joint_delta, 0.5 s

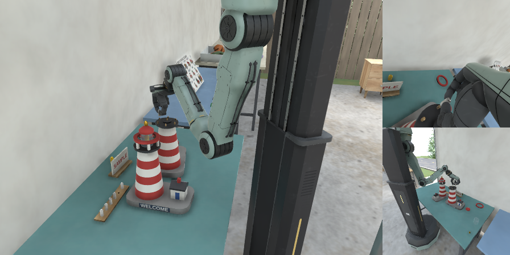R joints 76 9 119 -3 -87 4, 216 -515 280, 1 -6 -100, 16 -98 7, 0, tips 22 41 128, 25 67 131, 8 53 79, -13 50 70. Torso joints 721. Base. Camera 475 758 810, -28 -86 -42, -95 30 1

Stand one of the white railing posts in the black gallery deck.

R501488487504524497500t501504499i501496498m500500500r500500500 B500500500
